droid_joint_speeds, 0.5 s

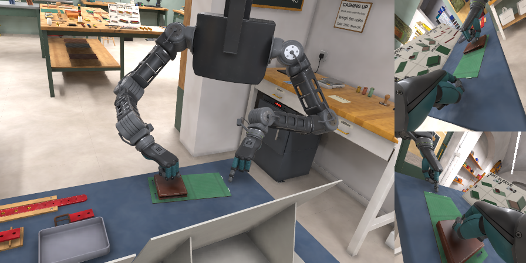R joints 38 30 -40 79 85 -59 -53, 596 -100 898, 7 26 -96, 32 91 27, 0, tips 35 65 102, 21 42 63, 6 41 64, -10 38 59. L joints 15 40 -44 125 11 -71 36, 458 122 887, 13 5 -99, -93 34 -11, 0, tips 33 -78 95, 29 -106 124, 5 -40 64, -10 -38 59. Torso joints 389. Base. Camera 1342 63 1471, -89 -12 -45, -18 98 11

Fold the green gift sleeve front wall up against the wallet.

[-0.01, -0.05, -0.01, -0.07, 0.01, 0.00, -0.09, 1.00, 0.000, 0.000, 0.000, 0.000, 0.000, 0.000, 0.000, 0.000, 0.000, 0.000, 0.000, 0.000, -0.02, -0.01, -0.01, -0.03, -0.04, 0.02, 0.02, 1.00, 0.000, 0.000, 0.000, 0.000, 0.000, 0.000, 0.000, 0.000, 0.000, 0.000, 0.000, 0.000, 0.000, 0.000, 0.000, 0.000]
